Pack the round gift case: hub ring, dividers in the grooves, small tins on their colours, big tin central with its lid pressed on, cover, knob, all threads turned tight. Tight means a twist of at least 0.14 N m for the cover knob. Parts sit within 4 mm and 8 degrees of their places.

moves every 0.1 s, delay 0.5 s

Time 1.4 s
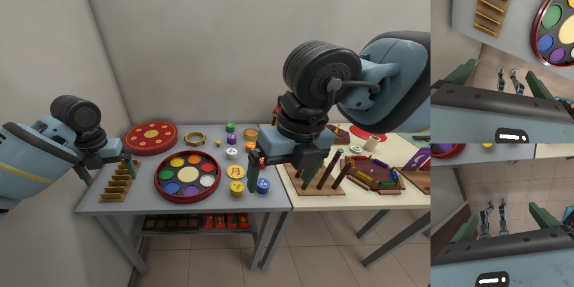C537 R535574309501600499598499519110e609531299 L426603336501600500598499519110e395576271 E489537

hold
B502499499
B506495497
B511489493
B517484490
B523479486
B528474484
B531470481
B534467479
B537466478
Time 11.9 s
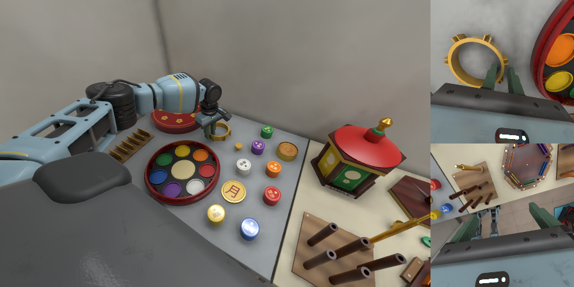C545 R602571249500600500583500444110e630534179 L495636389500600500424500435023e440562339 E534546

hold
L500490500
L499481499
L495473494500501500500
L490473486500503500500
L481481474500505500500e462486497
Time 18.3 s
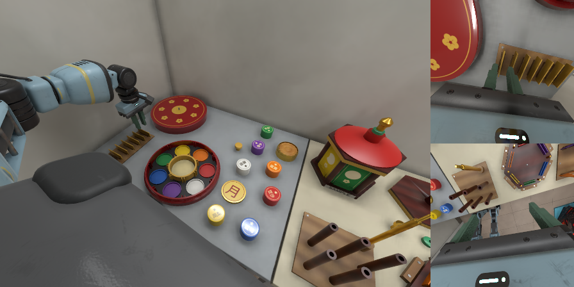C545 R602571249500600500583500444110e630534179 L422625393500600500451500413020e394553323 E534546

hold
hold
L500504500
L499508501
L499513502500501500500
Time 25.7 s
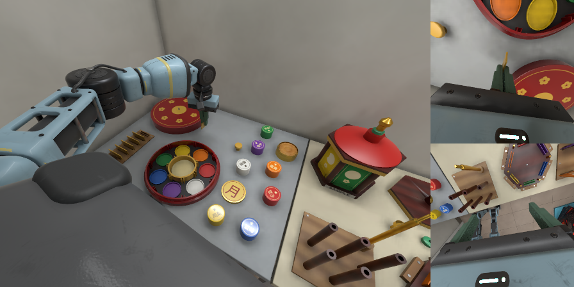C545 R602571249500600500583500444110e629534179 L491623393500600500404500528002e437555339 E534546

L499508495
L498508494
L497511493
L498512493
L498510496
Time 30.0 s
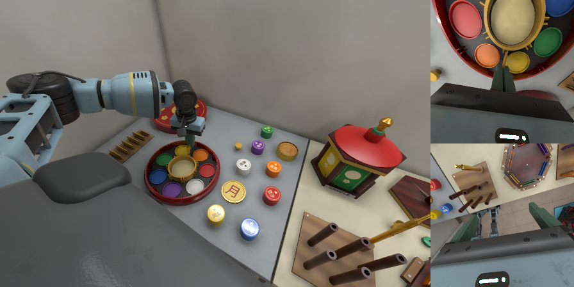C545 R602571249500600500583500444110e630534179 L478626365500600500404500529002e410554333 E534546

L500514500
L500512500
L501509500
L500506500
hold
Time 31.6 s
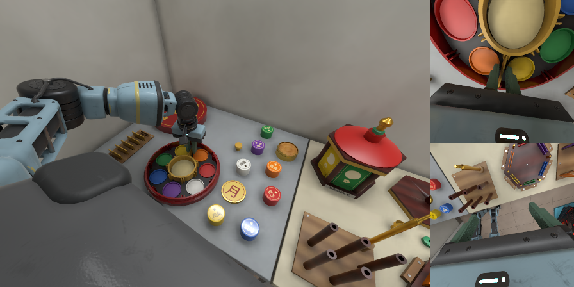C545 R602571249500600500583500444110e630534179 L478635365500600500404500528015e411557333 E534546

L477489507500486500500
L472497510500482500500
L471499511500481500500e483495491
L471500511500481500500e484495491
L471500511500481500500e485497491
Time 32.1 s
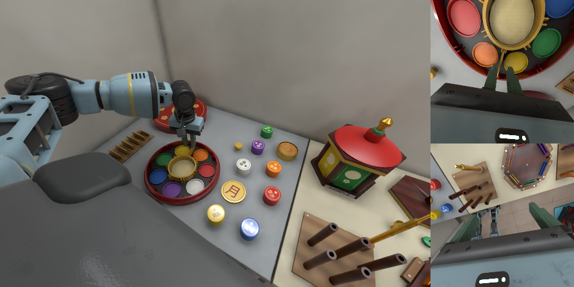C545 R602571249500600500583500444110e629534179 L475624367500600500402500522020e407554332 E534546

L469501510499481500500e487498492
L470500510500482500500
L470500511500481500500
L471500510500481500500
L470500510500481500500
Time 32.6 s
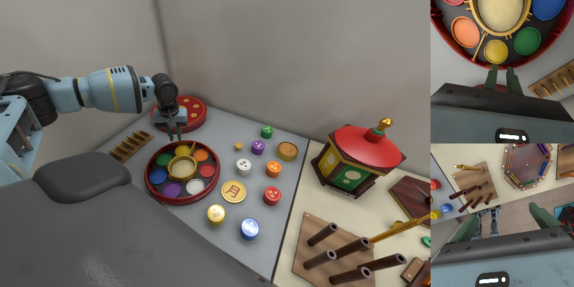C545 R602571249500600500583500444110e630534179 L459624372500600500401500487020e399552327 E534546

L470501511500482500500
L471500511500481500500
L471500511500481500500
L470500510500481500500
L470500510500481500500
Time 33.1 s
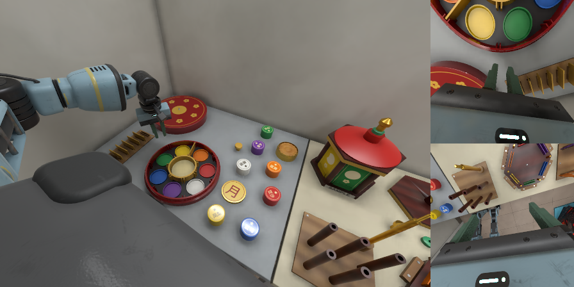C545 R602571249500600500583500444110e630534179 L443624378500600500412500453020e392552322 E534546

L472500510500482500500
L474501510500484500500
L480502507500488500500
L488504505500492501500
L495505502500496501500
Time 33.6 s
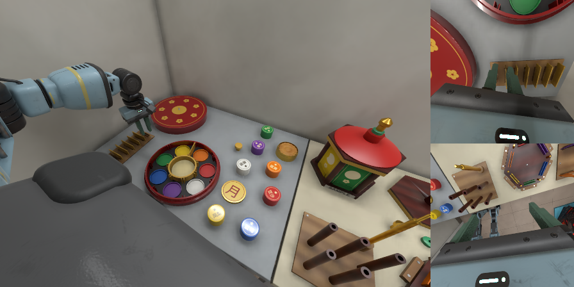C545 R602571249500600500583500444110e630534179 L427624384500600500434500425020e388552319 E534546

L498506501
L499505500
L500503500
L501502500
hold
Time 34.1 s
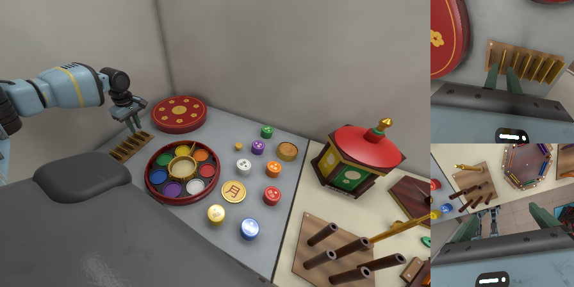C545 R602571249500600500583500444110e630534179 L418625387500600500449500414020e387552319 E534546

L500500500
hold
hold
hold
L500504500
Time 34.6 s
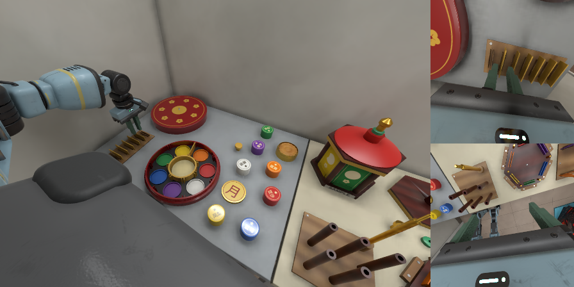C545 R602571249500600500583500444110e630534179 L417627387500600500450500414020e388552319 E534546

L500508500
L500513500
L500516499
L500514500
L501509500
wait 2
L499500500500500500480
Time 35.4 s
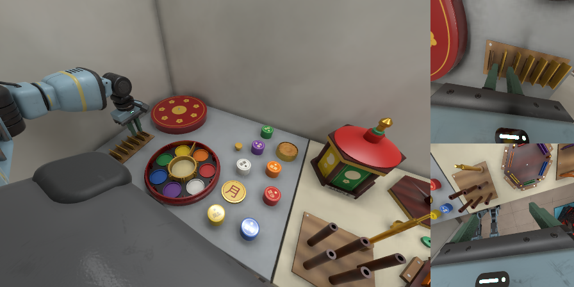C545 R602571249500600500583500444110e630534179 L417631387500600500450500414020e389554320 E534546

hold
L500500500
hold
hold
hold
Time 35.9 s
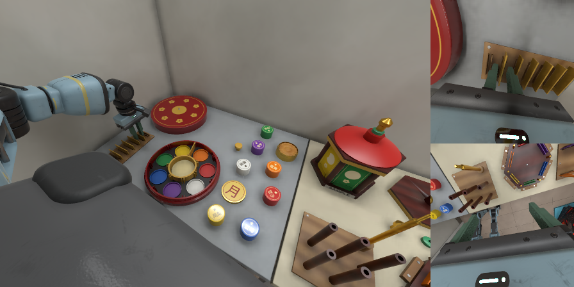C545 R602571249500600500583500444110e630534179 L418634387500600500450500414020e389554320 E534546

L500492500
L500483500
L502475498
L506473496500502500500
L517480490500506500500
L529490483500509500500
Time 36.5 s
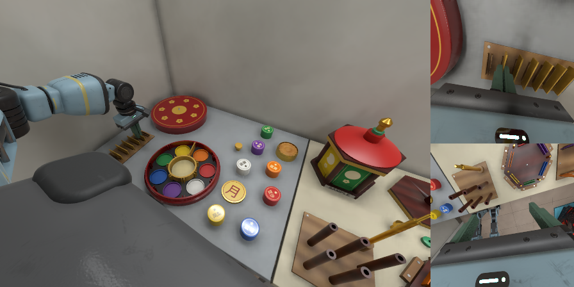C545 R602571249500600500583500444110e630534179 L418634387500600500450500414002e389554320 E534546

L538497478500512500500
L542499475500513500500e503496504
L544500474500514500500e506496506
L544500475500514499500e508501507
L543501475499513500500
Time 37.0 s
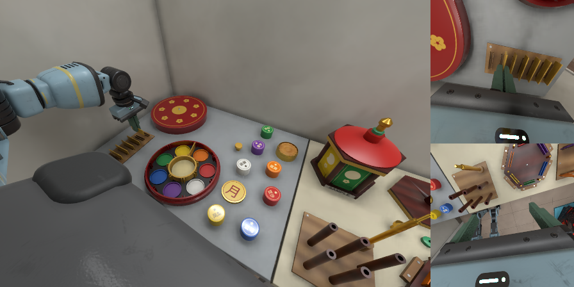C545 R602571249500600500583500444110e630534179 L423623384500600500445500417002e386551318 E534546

L540501476499512500500
L534501481500510500500
L523502487500508500500
L512504493
L505505497
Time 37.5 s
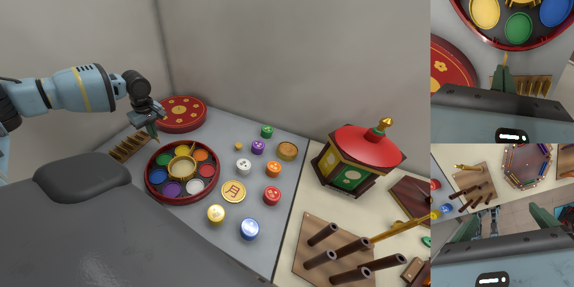C545 R602571249500600500583500444110e630534179 L443622372500600501428501431002e388550320 E534546

L500506500
L499505501
L500504500
L500502500
hold
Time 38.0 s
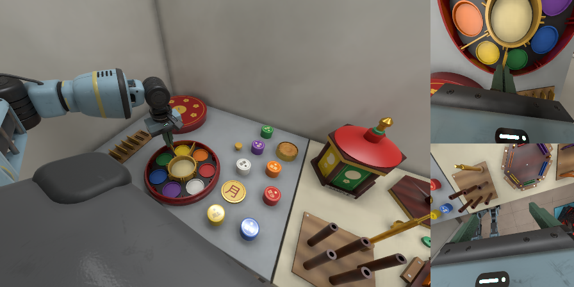C545 R602571249500600500583500444110e629534179 L459623363500600500417500444002e394552324 E534546

hold
hold
L500504500
L500508500
L500512500
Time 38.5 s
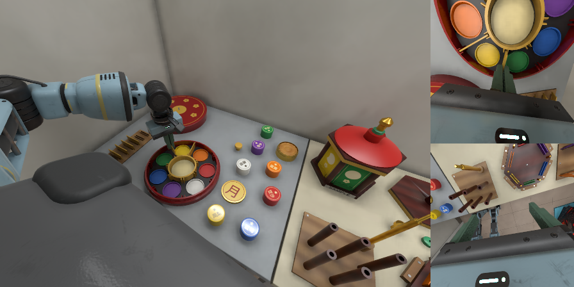C545 R602571249500600500583500444110e630534179 L459625363500600500417500444002e394553324 E534546

L500514500
L500514500500501500500
L500512500
L500509500
L500506500
hold
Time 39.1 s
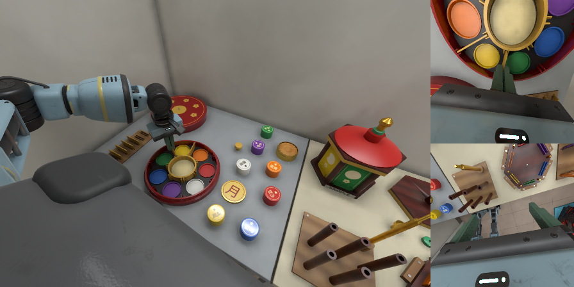C545 R602571249500600500583500444110e630534179 L459629363500600500417500443002e395554324 E534546

hold
L500501501500500500513
hold
hold
L500500500
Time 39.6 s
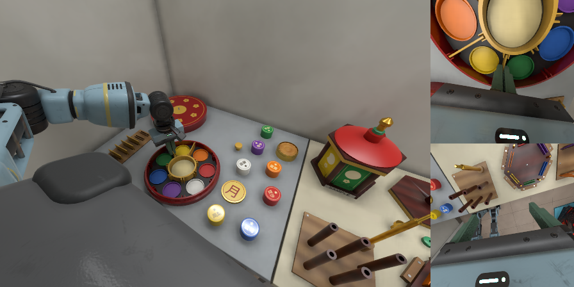C545 R602571249500600500583500444110e630534179 L459634363500600500417500444002e396555325 E534546

L500495500500499500505
L500486500
L495478502500499500500
L486475504500497500500
L474481509500493500500
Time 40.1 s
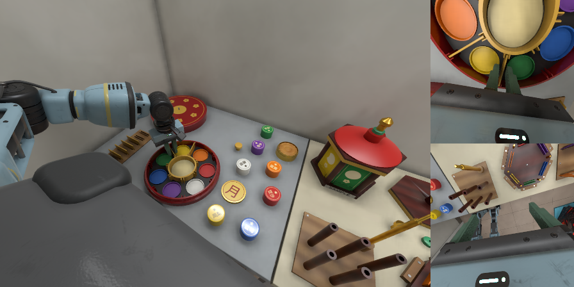C545 R602571249500600500583500444110e630534179 L459634363500600500417500444015e396555325 E534546

L461490515500488500500
L452498519500486500500
L449500520500485500500
L448500520500485500500
L449501519500486500500
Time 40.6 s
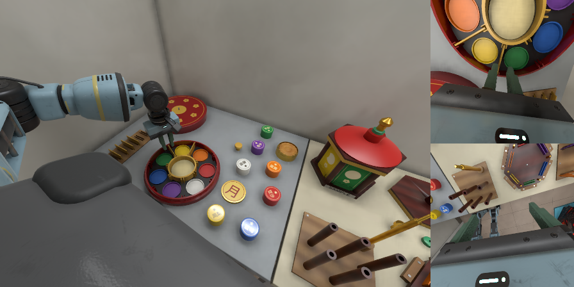C545 R602571249500600500583500444110e629534179 L453624365500600500420500439020e391552322 E534546

L454501518500487500500
L462501515500489500500
L474502510500492500500
L487504505
L496505502
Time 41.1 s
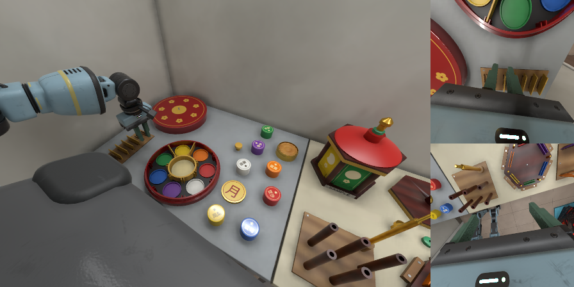C545 R602571249500600500583500444110e630534179 L426624376500600500440500420020e383550314 E534546

L499506501
L500505500
L500503500
hold
L500501500
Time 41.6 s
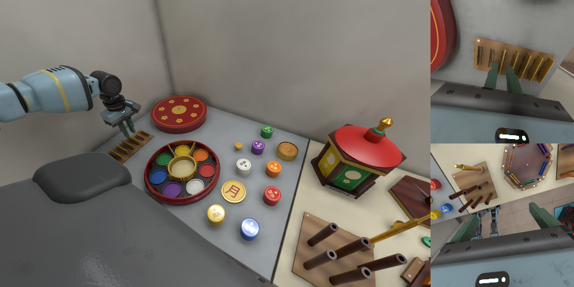C545 R602571249500600500583500444110e630534179 L414625380501600500450500414020e381550313 E534546

hold
hold
hold
L501503499
L501508499500499500500
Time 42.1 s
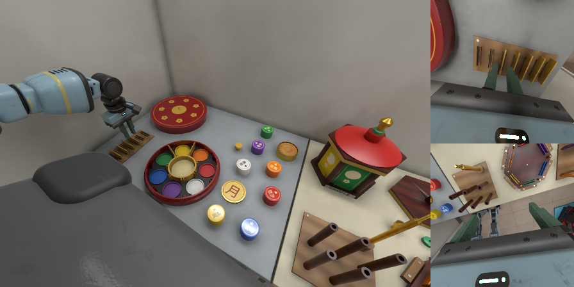C545 R602571249500600500583500444110e630534179 L414627380500600500449500414020e382551313 E534546

L501513500
L501515500
L500513500
L500509500
hold
hold
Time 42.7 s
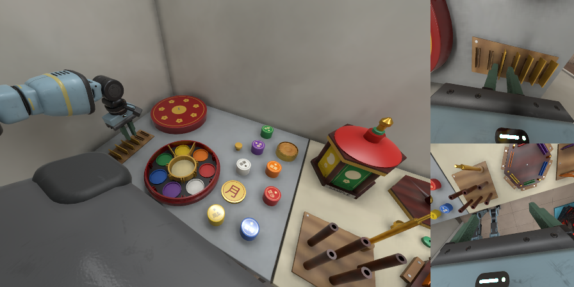C545 R602571249500600500583500444110e630534179 L414629380500600500450500413020e382551313 E534546

L500500500500500500480
hold
hold
hold
hold
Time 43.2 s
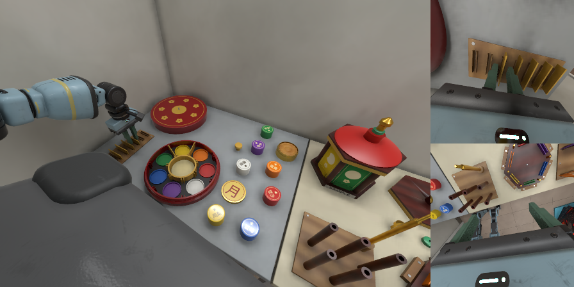C545 R602571249500600500583500444110e630534179 L414634380500600500450500413020e383552314 E534546

hold
L500492500
L500483500
L502475498
L505472495500498500500
L514480485500495500500
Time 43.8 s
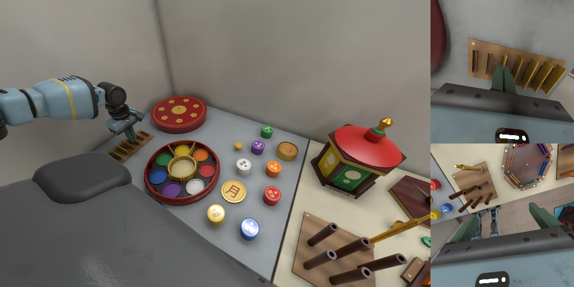C545 R602571249500600500583500444110e630534179 L414634380500600500450500413002e383552314 E534546

L525490476500491500500
L532497469500488500500
L536500466500487500500
L537501464499487500500
L537501464499487500500
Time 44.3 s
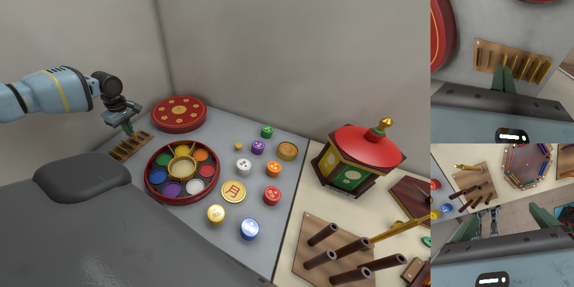C545 R602571249500600500583500444110e630534179 L417623377500600500453501412002e380550311 E534546

L537500465500487500500
L535500467500487499500
L529501472500490499500
L520502480499493500500
L511504490499495500500
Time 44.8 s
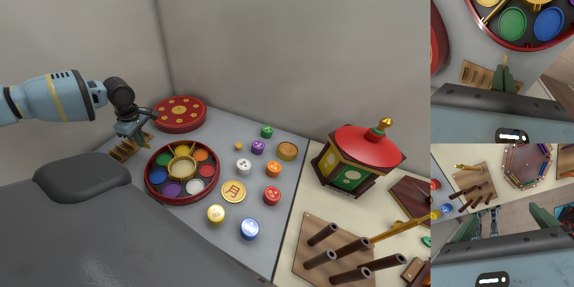C545 R602571249500600500583500444110e630534179 L436622359500600500475500403002e379549310 E534546

L504506496
L501506499
L500505500
hold
L500502500
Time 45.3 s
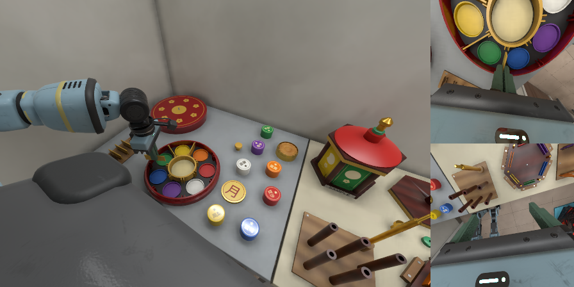C545 R602571249500600500583500444110e629534179 L449623346500600500491500400002e382551313 E534546

hold
hold
hold
L500504501
L500508501
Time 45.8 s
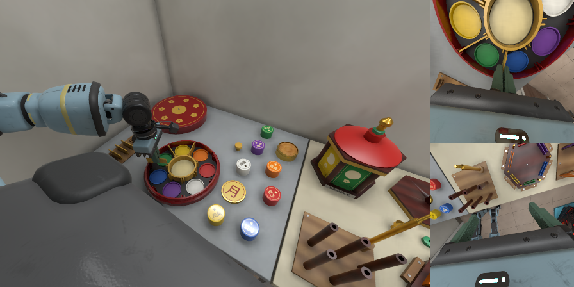C545 R602571249500600500583500444110e630534179 L450625346500600500492500400002e382551313 E534546

L500512501
L500513501
L500514500
L500512500
L500509500
L500506500
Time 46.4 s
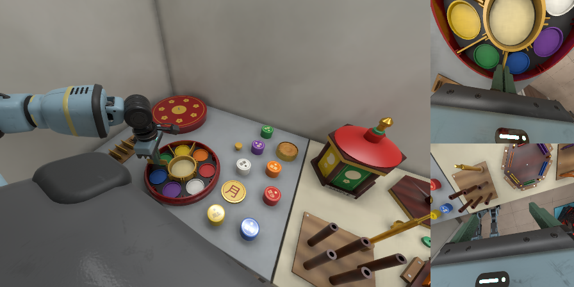C545 R602571249500600500583500444110e630534179 L450628346500600500492500400002e383552314 E534546

hold
hold
L500501500500500500513
hold
hold
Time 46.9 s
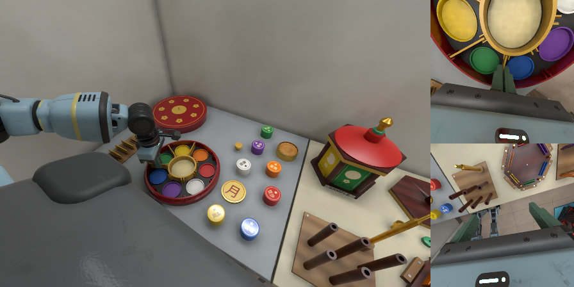C545 R602571249500600500583500444110e630534179 L450634346500600500492500400002e383554315 E534546

hold
L500495500501500500505
L500486500
L495479503500501500500
L488476508499504500500
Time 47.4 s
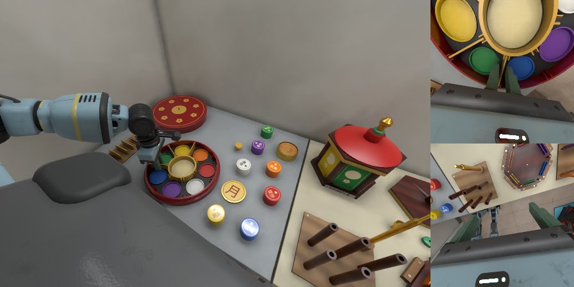C545 R602571249500600500583500444110e630534179 L450634346500600500492500400015e384554315 E534546

L477480516500508500500
L465490524500511500500
L457497529500513500500
L456500531500514500500
L456500531500515500500
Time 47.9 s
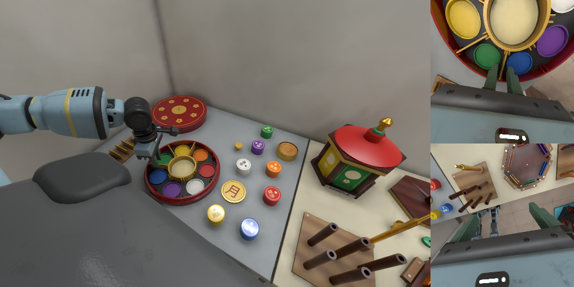C545 R602571249500600500583500444110e629534179 L447626348500600500489500401020e381551313 E534546

L456500531500515501500
L459500529500513501500
L466501524500511500500
L478502516501508500500
L489504508
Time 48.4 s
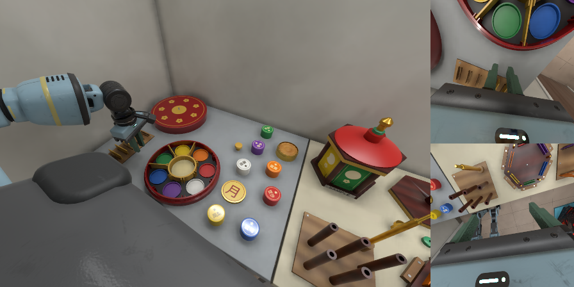C545 R602571249500600500583500444110e630534179 L426623363501600500466500406020e376548307 E534546

L496505503
L500506500500501500500
L500505500
L500503500
L500502500
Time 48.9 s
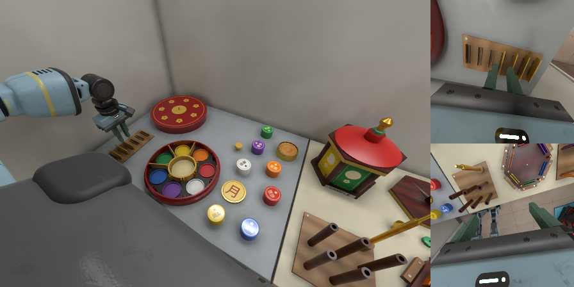C545 R602571249500600500583500444110e630534179 L411624374501600500450501413020e377548307 E534546

hold
hold
hold
L500503500
L500508500
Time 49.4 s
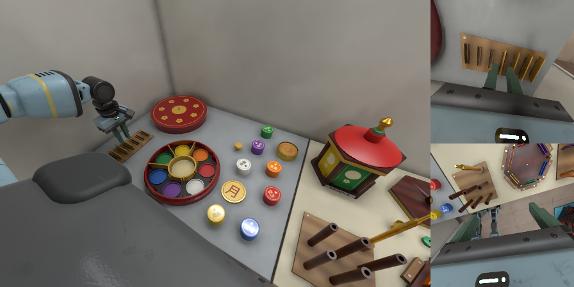C545 R602571249500600500583500444110e630534179 L410626374501600500450501414020e377548308 E534546

L500513500
L500516500
L500513500
L500509500
L500504500500499500500
hold
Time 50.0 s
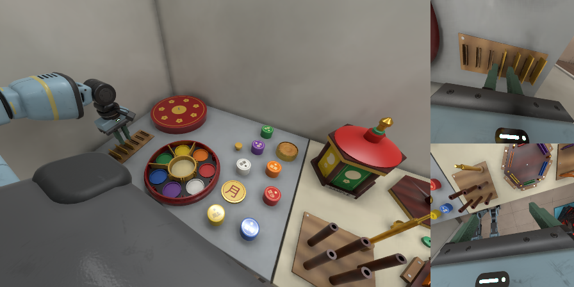C545 R602571249500600500583500444110e630534179 L410630374500600500450501414020e378549308 E534546

hold
L500500500500500500480
hold
hold
hold
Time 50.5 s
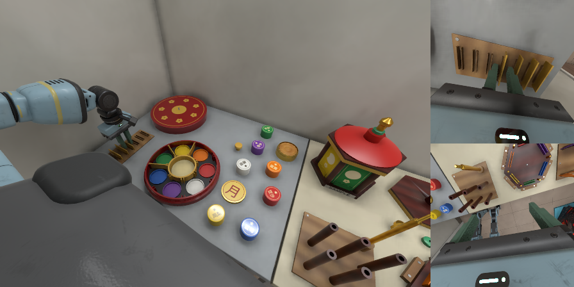C545 R602571249500600500583500444110e630534179 L410634374500600500450501413020e378550309 E534546

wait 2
L500492500
L500482500
L501474499500499500500
L504472496500497500500
L509481490500493501500
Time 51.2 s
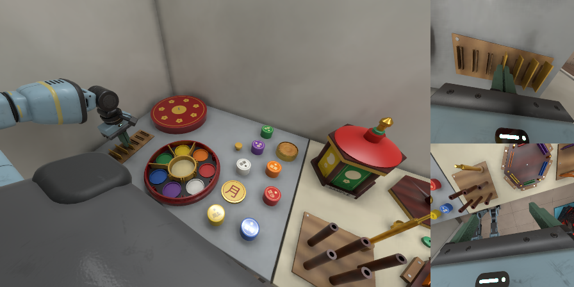C545 R602571249500600500583500444110e630534179 L410634374500600500450501413002e378550309 E534546

L515491485500488500500
L519497482499484500500
L521499480499482500500
L522501479500482500500
L522501478500482500500
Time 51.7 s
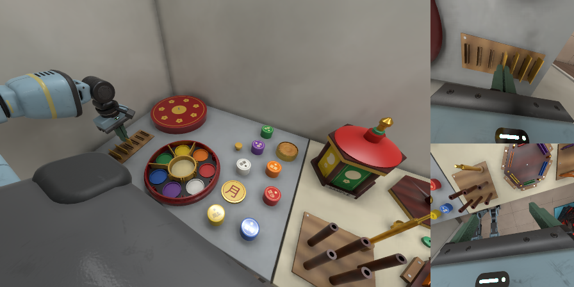C545 R602571249500600500583500444110e630534179 L411623373500600501453501412002e376547306 E534546

L522500478500482500500
L522500479500482500500
L521500479500482499500
L521500479500481499500
L521500479500481500500
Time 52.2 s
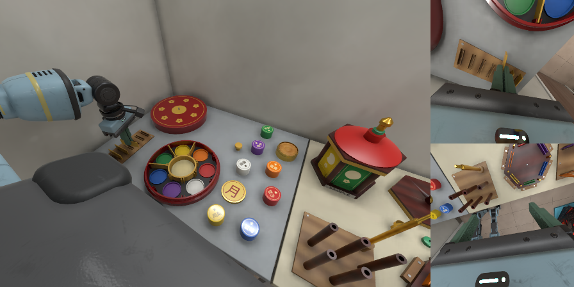C545 R602571249500600500583500444110e630534179 L422622362500600501482501402002e375546305 E534546

L522500479499482500500
L522500479499482500500
L522501479500482500500
L521501479500482500500
L521500479500482499500
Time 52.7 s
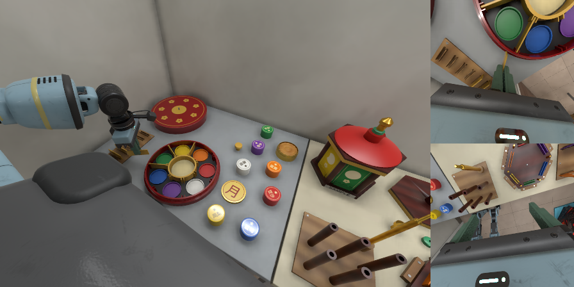C545 R602571249500600500583500444110e630534179 L434622351500600501516501401002e375546305 E534546

L522500479500482499500
L521500479500482500500
L520501481500483500500
L516502485500486500500
L511504490500491500500
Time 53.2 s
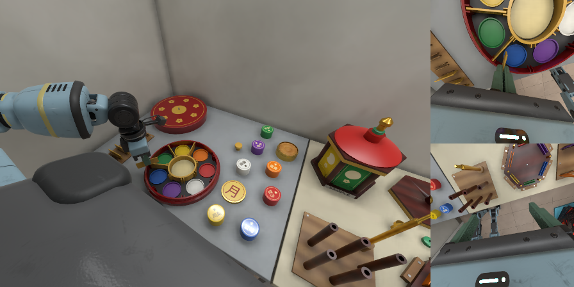C545 R602571249500600500583500444110e630534179 L445622339500600500548500412002e378549308 E534546

L506505495500496500500
L502505498
L500505499
L500504500
L500502500500499500500
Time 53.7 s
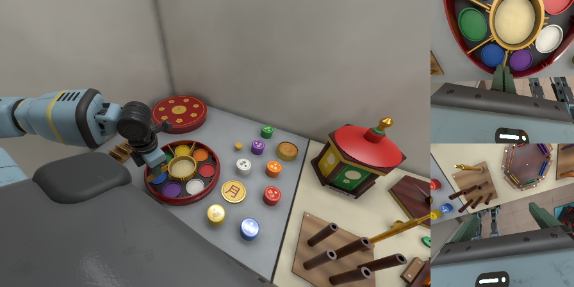C545 R602571249500600500583500444110e630534179 L456623329500600500571500430002e382553313 E534546

L500501500
hold
hold
L499501500498500501500
L499501499497500502500
